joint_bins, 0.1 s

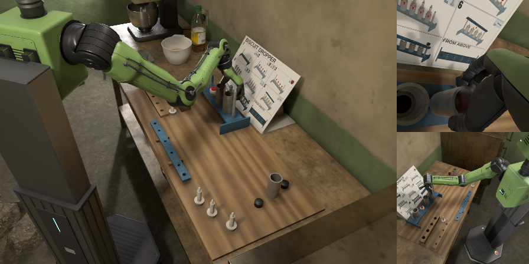R joints 31 30 73 -104 60, 518 -451 153, -20 19 -96, 18 -96 -23, 45, tips 15 17 124, 24 78 125, 7 77 125, -10 41 65. Torso joints 887. Base. Camera -622 -697 969, 71 24 -66, 32 -95 0

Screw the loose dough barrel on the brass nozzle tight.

125 128 132 134 96 140 128 127 128 128 129 128 128 128 128 128 128 128 128 128 128 128
